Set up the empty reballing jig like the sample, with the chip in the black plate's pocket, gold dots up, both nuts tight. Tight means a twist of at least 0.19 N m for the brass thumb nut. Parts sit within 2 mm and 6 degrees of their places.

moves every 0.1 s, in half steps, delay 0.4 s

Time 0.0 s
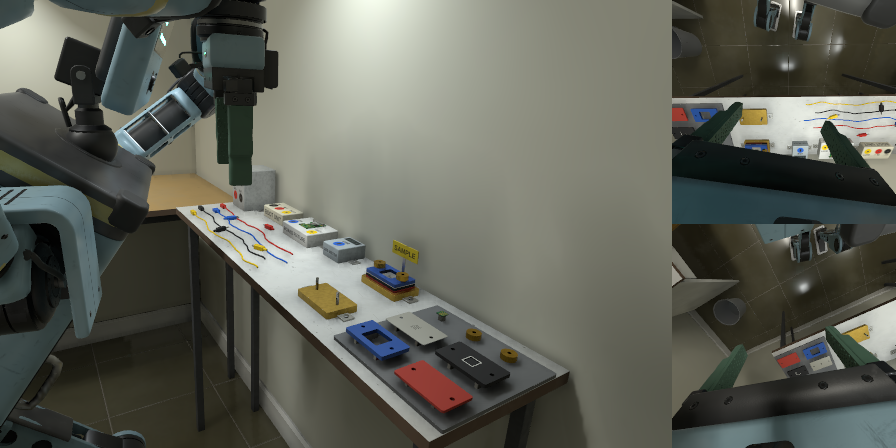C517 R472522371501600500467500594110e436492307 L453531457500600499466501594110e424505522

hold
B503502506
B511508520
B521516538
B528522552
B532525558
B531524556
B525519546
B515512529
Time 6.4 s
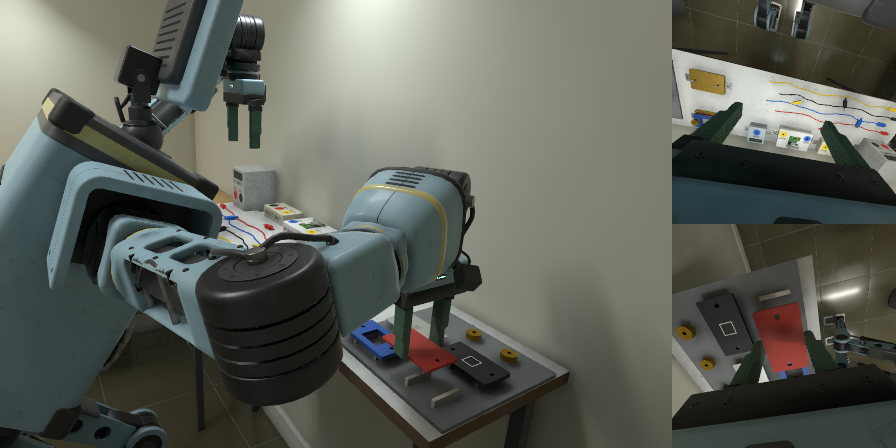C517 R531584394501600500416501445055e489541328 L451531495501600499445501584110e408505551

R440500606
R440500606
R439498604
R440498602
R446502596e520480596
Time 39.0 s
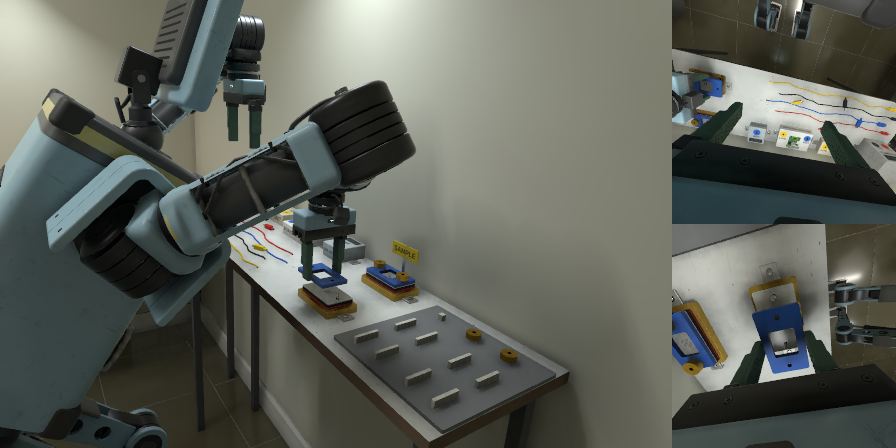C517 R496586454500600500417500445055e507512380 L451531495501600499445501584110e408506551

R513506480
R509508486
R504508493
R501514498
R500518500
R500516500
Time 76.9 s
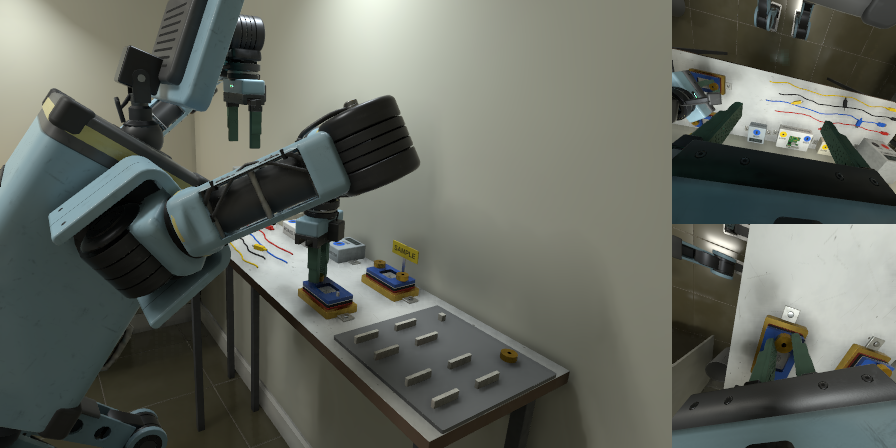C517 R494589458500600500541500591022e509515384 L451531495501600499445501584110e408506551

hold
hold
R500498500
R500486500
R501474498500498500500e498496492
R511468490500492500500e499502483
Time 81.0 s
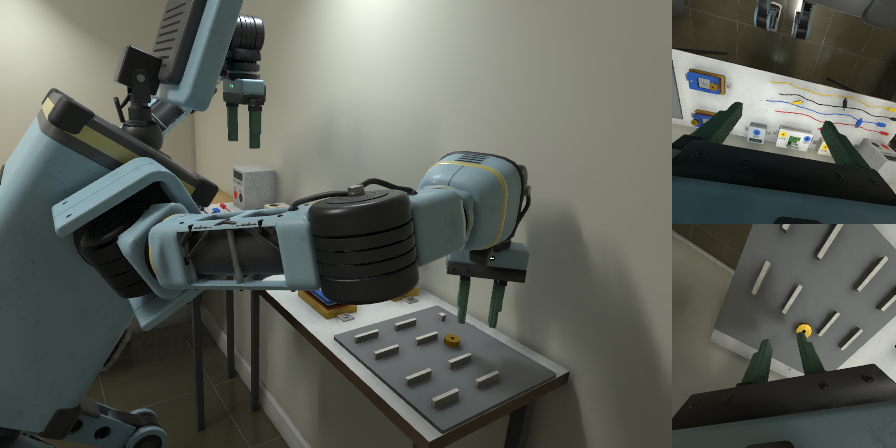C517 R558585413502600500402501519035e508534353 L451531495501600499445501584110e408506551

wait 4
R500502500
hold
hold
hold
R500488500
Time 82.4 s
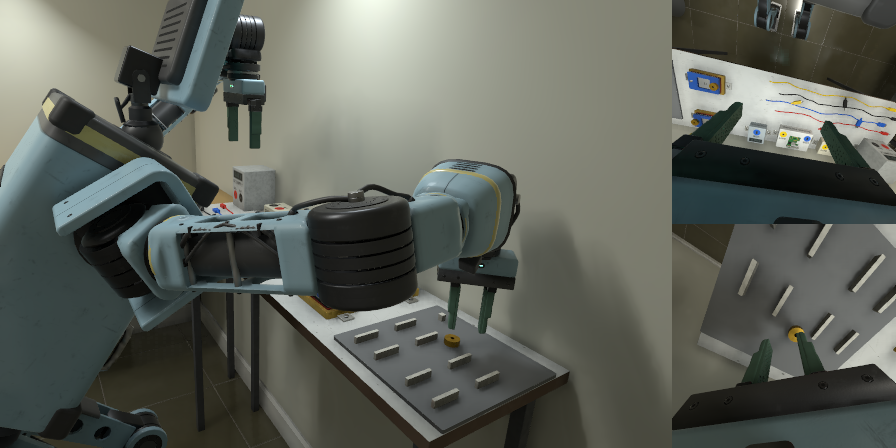C517 R556586414501600501402501518035e507536352 L451531495501600499445501584110e408506551

R485518505500446500500
R488526504500458500500
R493524503500476500500
R496518502
R498510499
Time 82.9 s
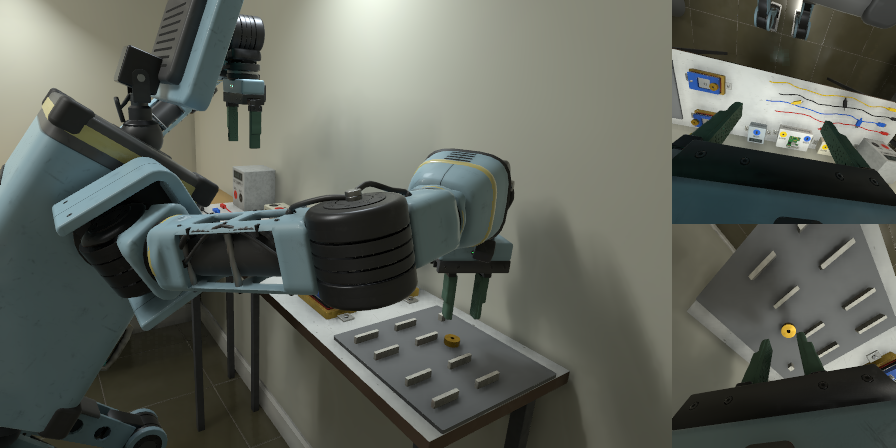C517 R553583415501600501402501481035e507535352 L451531495501600499445501584110e408505551

R500504500
hold
hold
R500506500
R500514500
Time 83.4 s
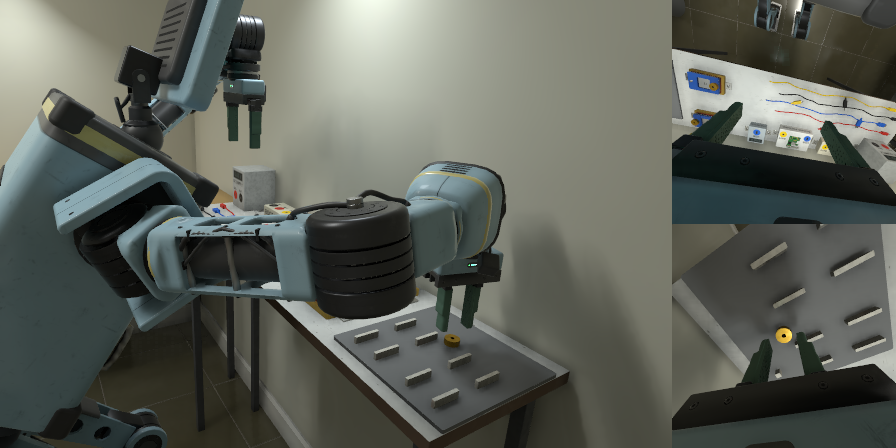C517 R551588416501600501406501467035e507537351 L451531495501600499445501584110e408506551

R500524500
R500530500
R500526500
R500518500
R500510500
hold
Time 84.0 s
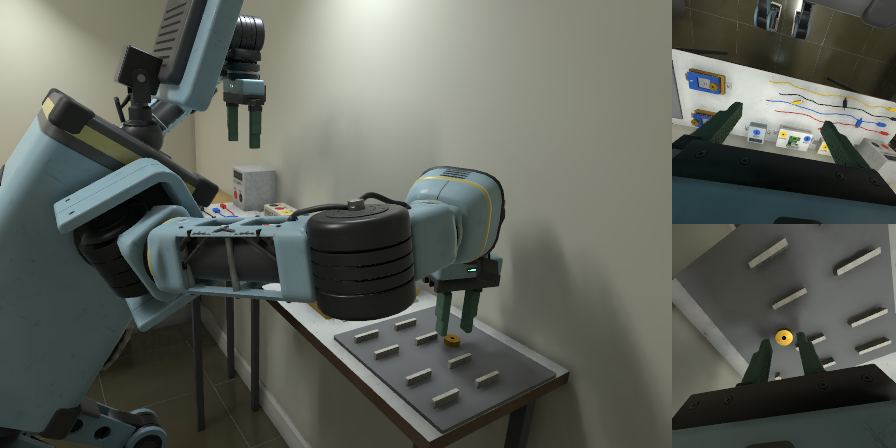C517 R551591416501600501406501467035e507538351 L451531495501600499445501584110e408505551

hold
R500500500500500500485
hold
hold
hold
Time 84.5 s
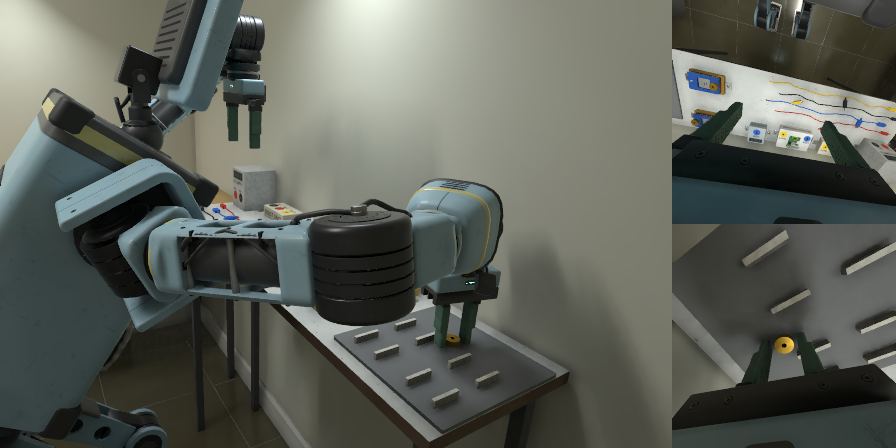C517 R551595416501600501406501467035e508539351 L451531495501600499445501584110e408505551

hold
R500500500500500500495
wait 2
R500486500
R499472502500498500500
R495456504500492500500
R489448507500482500500
R475458513500462500500
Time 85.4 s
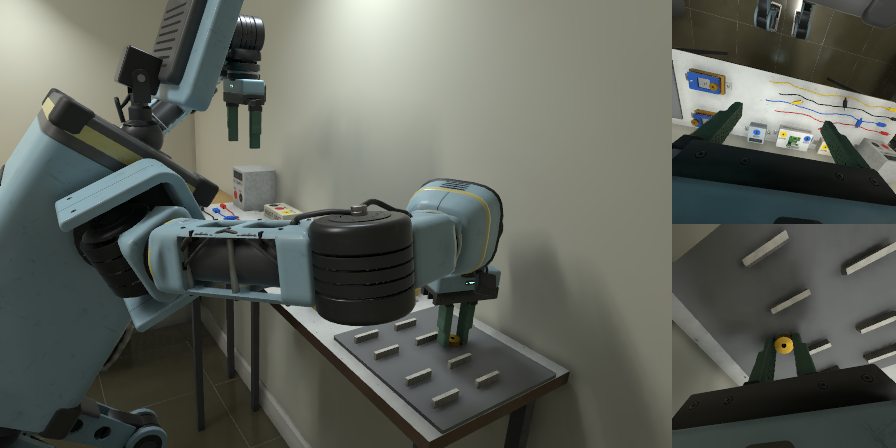C517 R551595416501600501406501467024e508539351 L451531495501600499445501584110e408506551

R459474519498440499500e500500500
R449488524497426501500
R446496525499418502500
R445498527502416501500
R442500527502416501500
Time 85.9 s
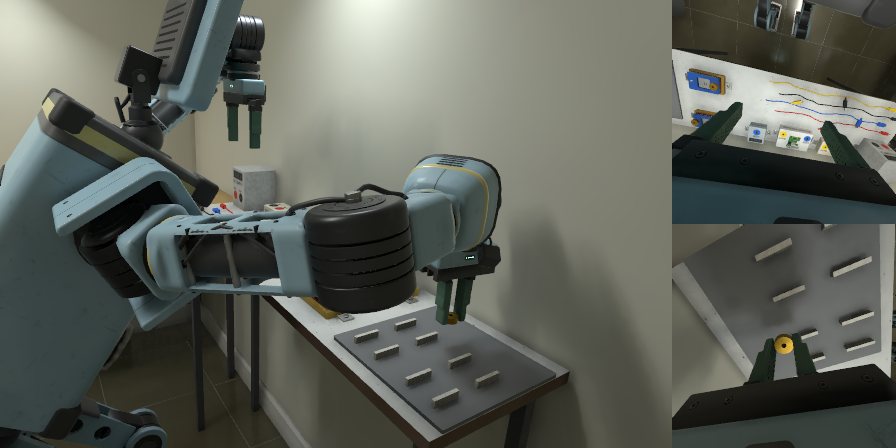C517 R548585418501600501412501453024e507535351 L451531495501600499445501584110e408505551

R442500527500416500500
R444500528500416500500e505500510
R444500528500416500500e507502511
R445500527499416502500e508500514
R445498527499416502500
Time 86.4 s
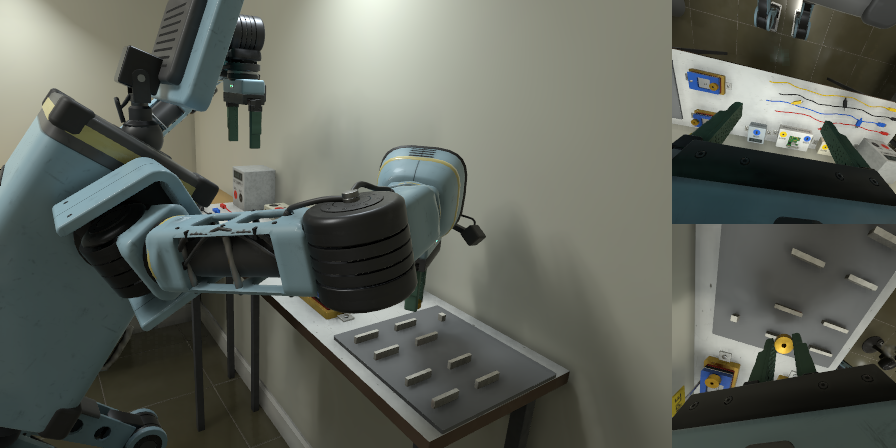C517 R534584425500600500468500405024e507535351 L451531495501600499445501584110e408506551

R443500526499416502500
R444498528502416501500
R445500527502418501500e509498523
R450502523500426500500
R459506519500438500500
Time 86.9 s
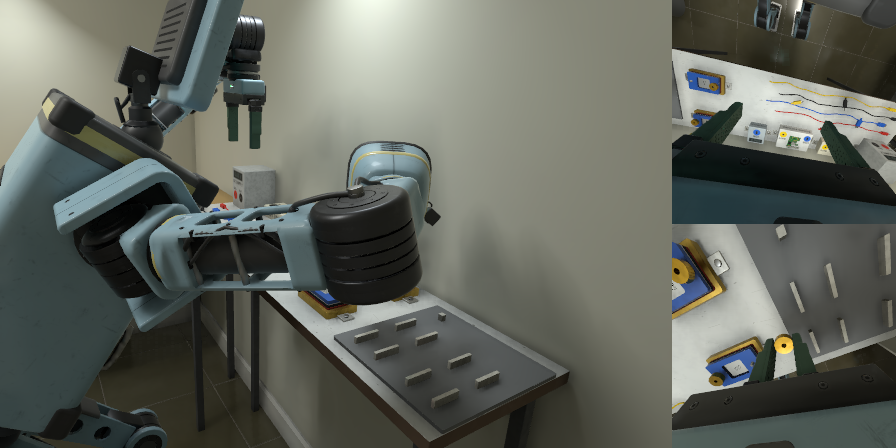C517 R519584432500600499545499411024e509534355 L451531495500600499445501584110e408506551

R475508513501460503500
R487508506501482503500
R496506502
hold
hold
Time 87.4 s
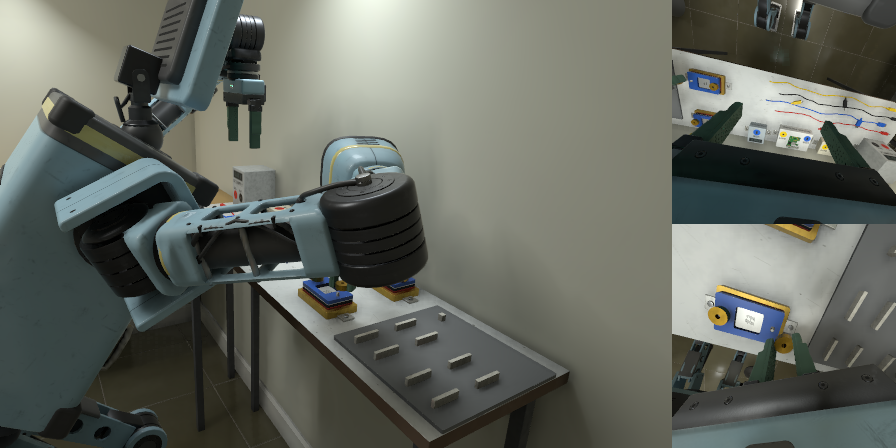C517 R505584439501600499593499462024e511532361 L451531495501600499445501584110e408505551

hold
R502500504500490500500
R502502511498480499500
R502504515498474499500
R505506515500474500500
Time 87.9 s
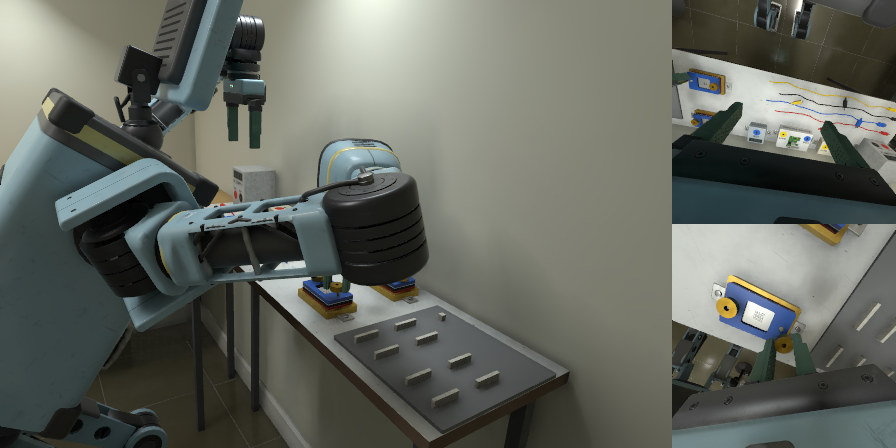C517 R503586439500600500595500470024e511533362 L451531495501600499445501584110e408505551

R504506509500482500500
R501506503500492500500e504510505
R500508500
R500508500500508500500
R500506500500548500500
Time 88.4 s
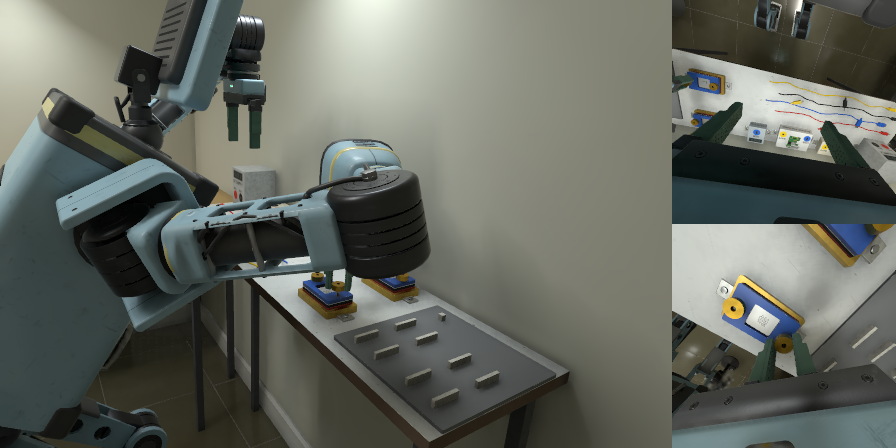C517 R504587442500600499599500488024e512532365 L451531495501600499445501584110e408505551

R500502500500592500500
R500500500501614498500e497492498
R500500500501616498500
R500500500500616500500
R500500500500616500500e497490501
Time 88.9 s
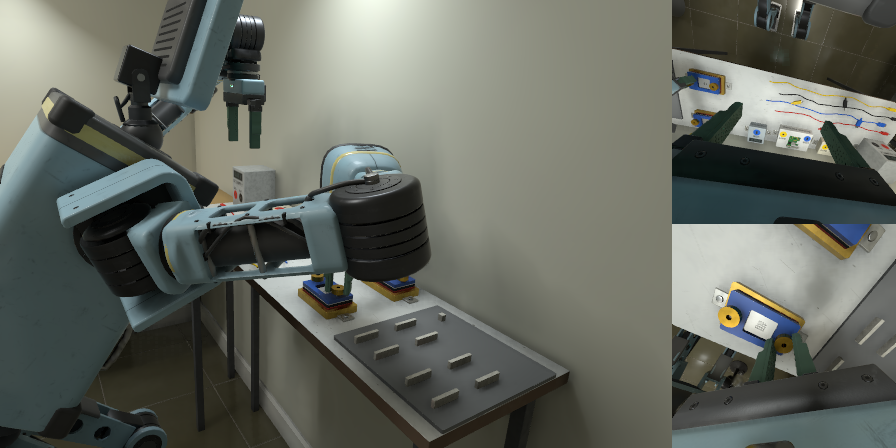C517 R504588443500600499594500466024e513533366 L451531495501600499445501584110e408505552

R498500499500616500500
R498500499500616500500
R498500499500618500500e496488500
R497500501500618500500
R497500501500616500500e497490501
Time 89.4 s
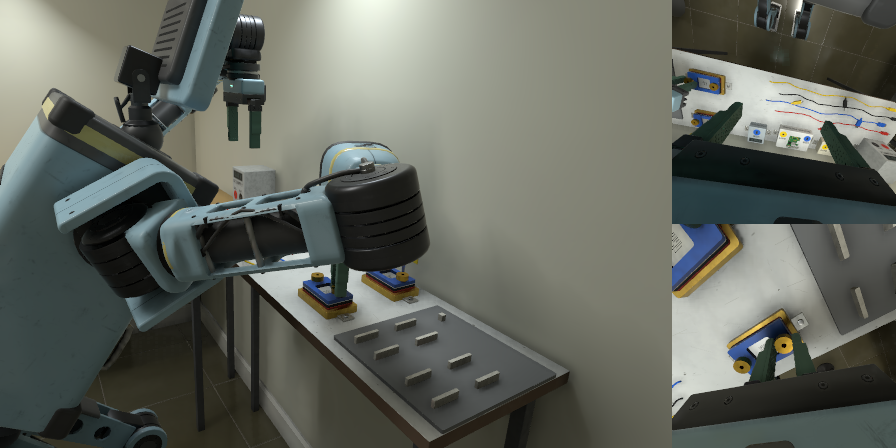C517 R504588443500600500514500401023e512531365 L451530495501600499445501584110e408505551

R497500501500616500500
R497500501500616500500
R497500501500616500500e495486504
R497500501500618500500
R496500502500618500500
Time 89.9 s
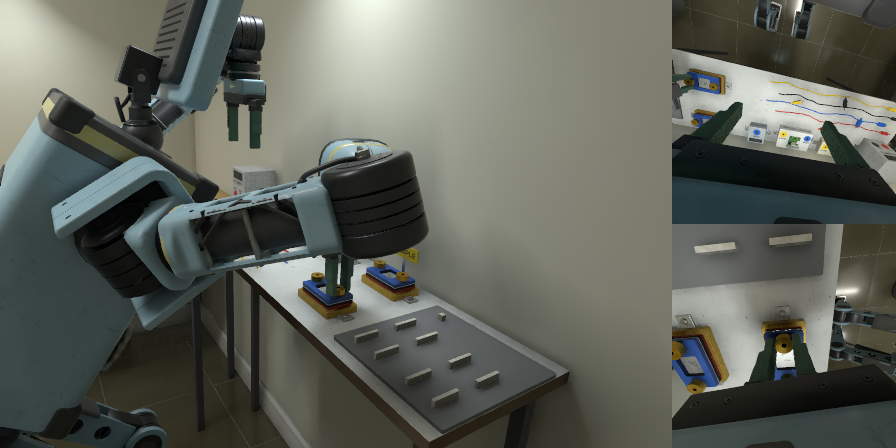C517 R504588442500600500419500442022e511527365 L452531495501600499445501584110e408505551

R496500502500616500500e495484504
R496500502500616500500
R496500502500616500500
R498500503500616500500e494482506
R498500503500616500500
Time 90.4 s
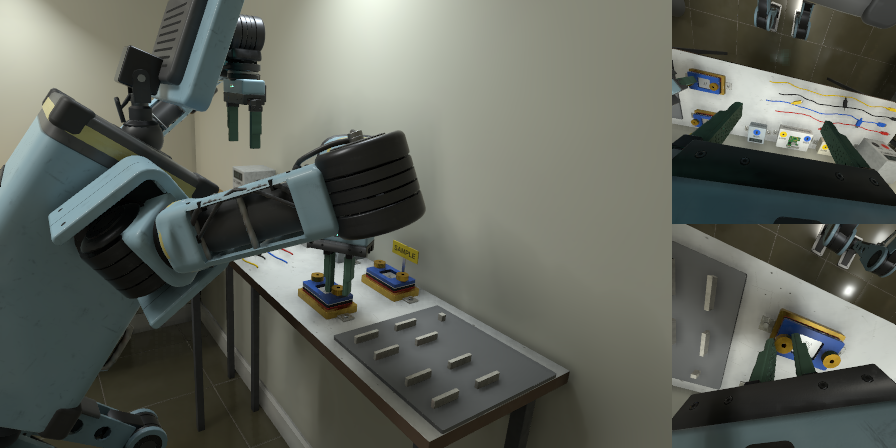C517 R504589442501600500411501545022e509523366 L452531495501600499445501584110e408506551

R498500503500618500500e494482506
R498500503500618500500
R498500503500616500500
R498500503500616500500e491480506
R498500503500608500500
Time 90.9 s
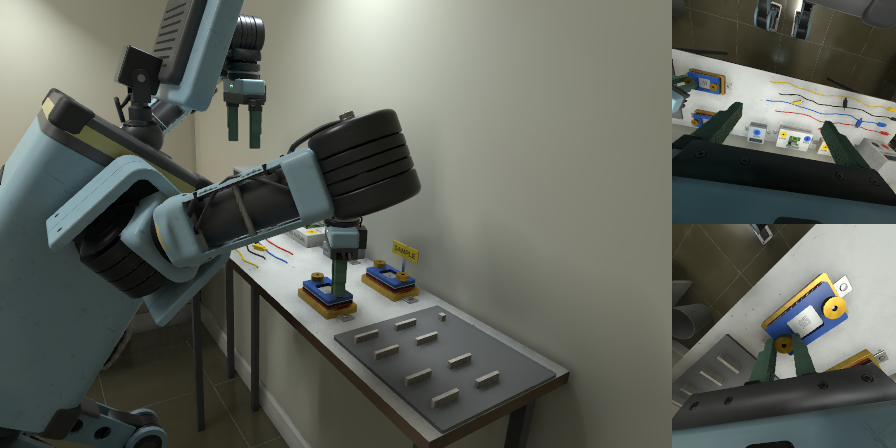C517 R504589442501600499499501600022e507518367 L452531495501600499445501584110e408505551

R498500503500568500500
R498500503500526500500
hold
hold
R498500503502498501510
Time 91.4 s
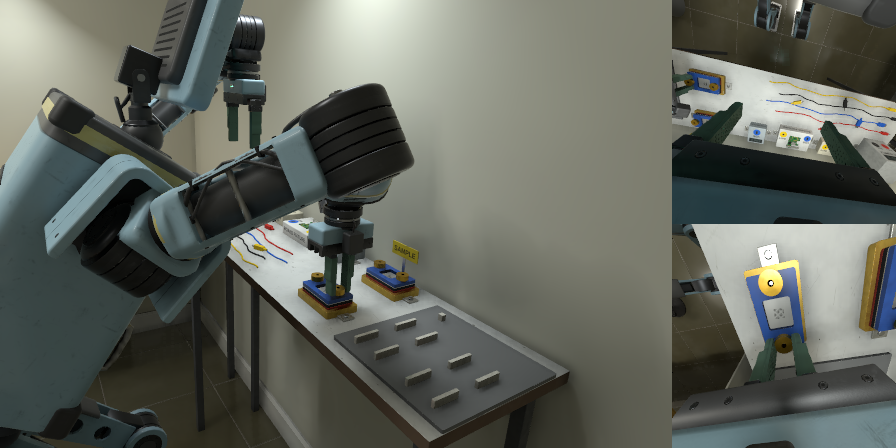C517 R504589442500600498585500553022e505512369 L452531495500600499445501584110e408505551

R498500503502498501508
hold
hold
R500500500501492498500
R501500498501454498500
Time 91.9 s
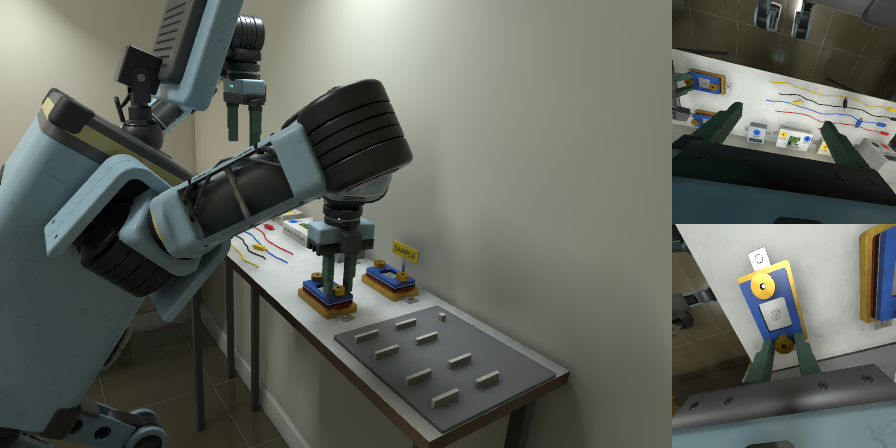C517 R504589443500600499587500549032e505512369 L451531495501600499445501584110e408505551

R502500497500410500500e510524488
R503500495499390502500
R502500497500388500503
R502498501502388501500e509522494
R500500500499388502500
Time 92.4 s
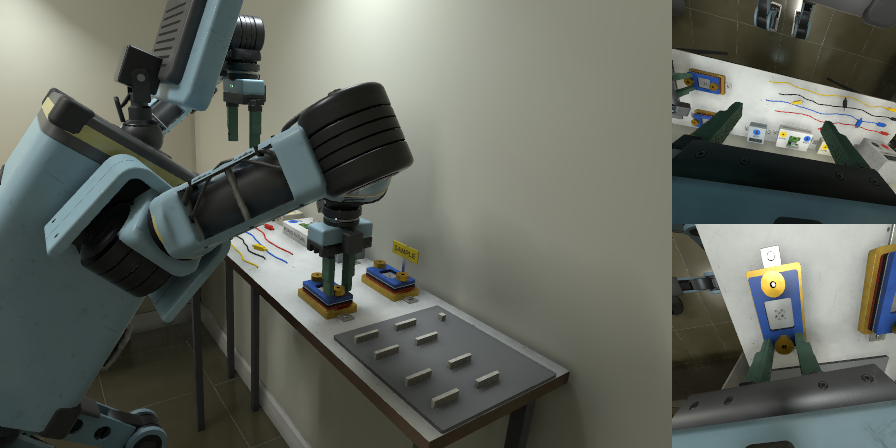C517 R504589443501600499573500568030e505512368 L451531495501600499445501584110e408505551

R500500500500386500500
R500500500500386500500e508518495
R501500498500388500500
R500500500500388500500
R500500500500386500500e507518500
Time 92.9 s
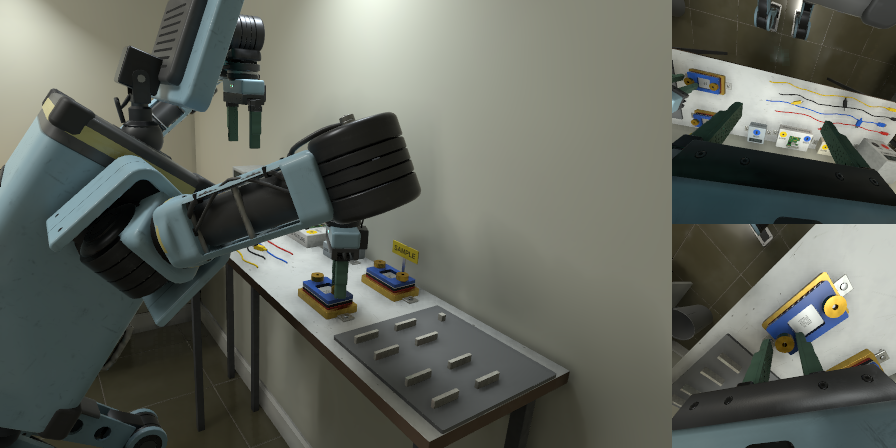C517 R504589442500600499477501597033e507519366 L451531495501600499445501584110e408506551

R500502500500386500503
R500502500500388500500
R500500500500388500500e506516499
R500500500500388500500
R501500498500388500500
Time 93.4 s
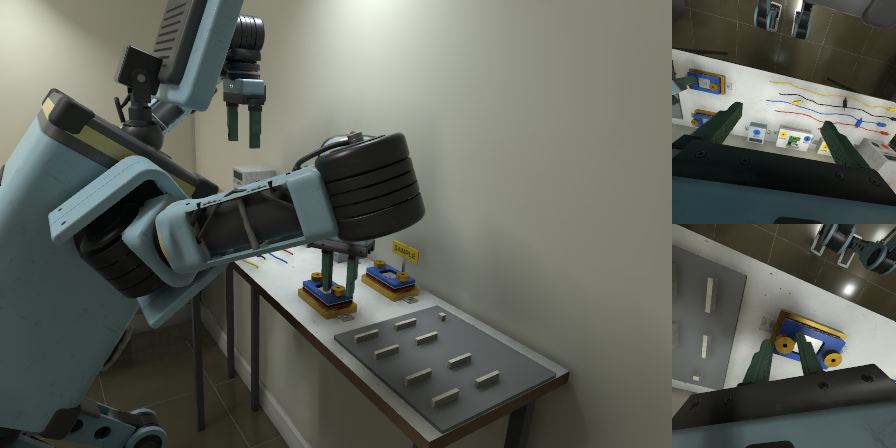C517 R504588442500600500404501528035e509523365 L451531495501600499445501584110e408505551

R500500500498386499500e506514499
R500500500500386500500
R500500500500386500500
R502500501500388500503e504512500
R500500500500388500500
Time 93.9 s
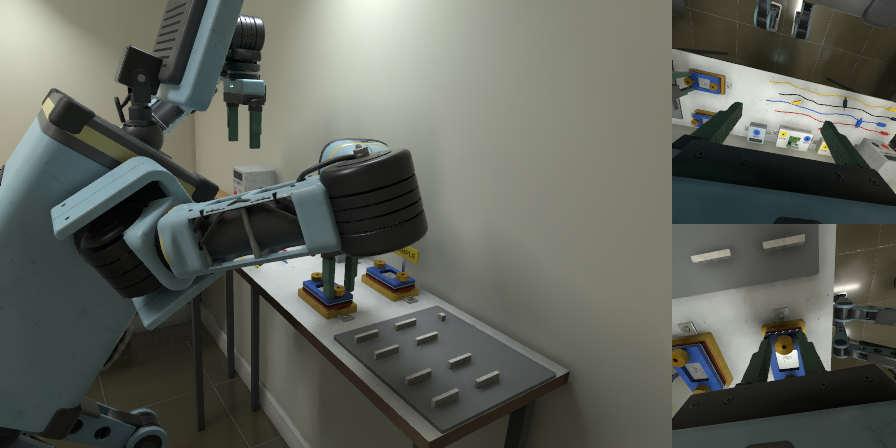C517 R504589442501600500428500430036e510527365 L451531495501600499445501584110e408506551

R500500500500386500500e504514498
R500500500500386500500
R501500498500388500500
R500500500500388500500e504514498
R500500500500394500480
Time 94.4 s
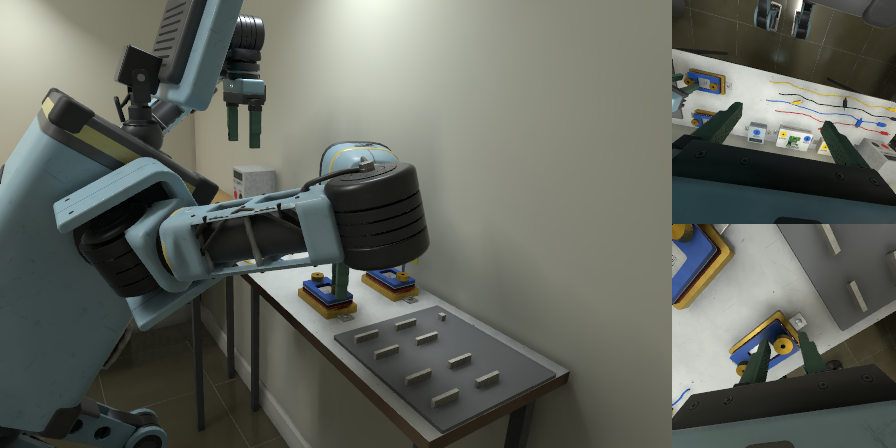C517 R504589442501600500526500403039e511530365 L451531495501600499445501584110e408505551

R500500500500434500500
R500500500500476500500
hold
hold
hold
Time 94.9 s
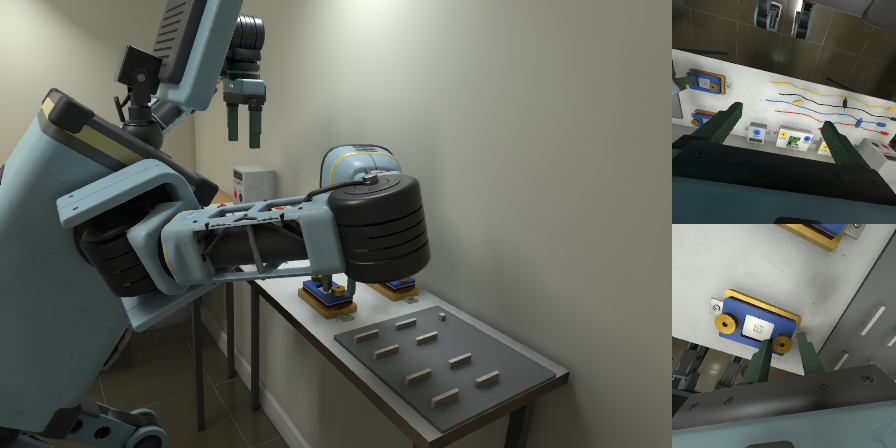C517 R504588442500600500595500469028e512533364 L451531495501600499445501584110e408505551

R504500498498548499500
R504500498498596499500e499494502
R504500498498614499500
R504500498498616499500
R504500498499616497500e497490501
R504500498499616497500
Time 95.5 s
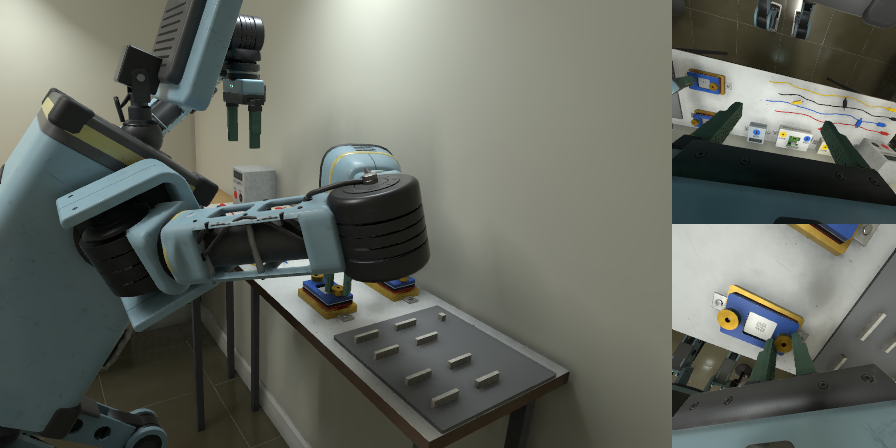C517 R504589442500600500592500461023e512533365 L451531495501600499445501584110e408505551

R504500498500616500500
R504500498500616500500e496486500
R504500498498616499500
R504500498498616499500e497490501
R505500496498618499500
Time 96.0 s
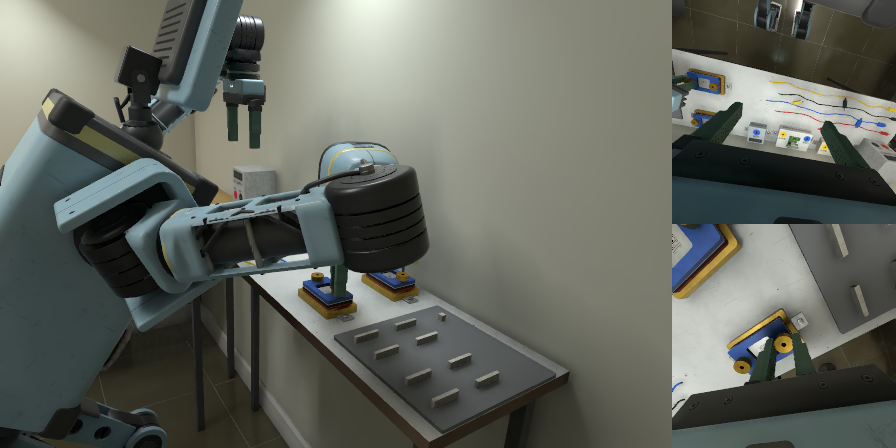C517 R504589443501600500513500401023e512530365 L451531495501600499445501584110e408506551

R505500496498616499500
R502500497498616499500e496486502
R502500497498616499500
R502500497498616499500
R502500497500616500500e494486501
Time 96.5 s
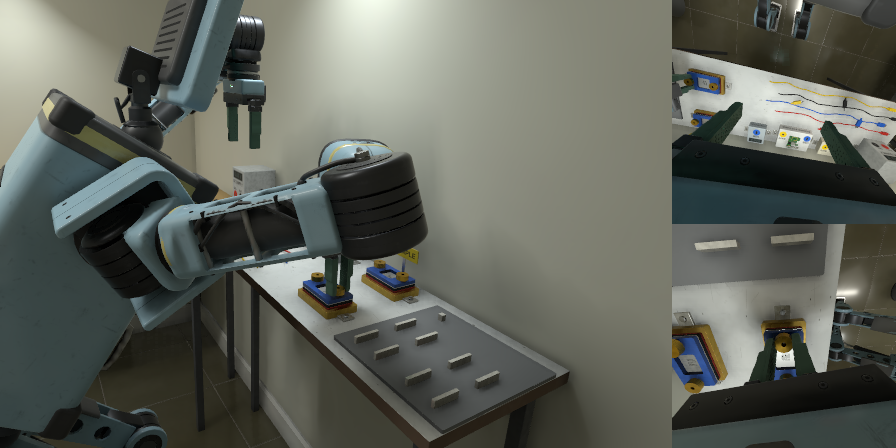C517 R504589443500600500420500440023e511527365 L451531495501600499445501584110e408506551

R502500497500618500500
R502500497498618499500
R499500497498616499500e493484503
R499500497500614500500
R499500497499616502500
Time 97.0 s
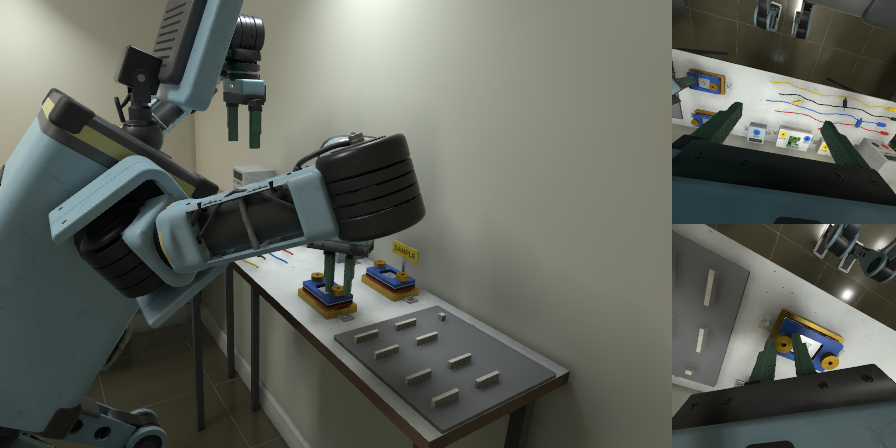C517 R504589443501600500408501540023e509523365 L451531495501600499445501584110e408505551

R499500497499616502500
R498500499500614500500e493484503
R498500499500614500500
R498500499500616500500
R500500500500606500500
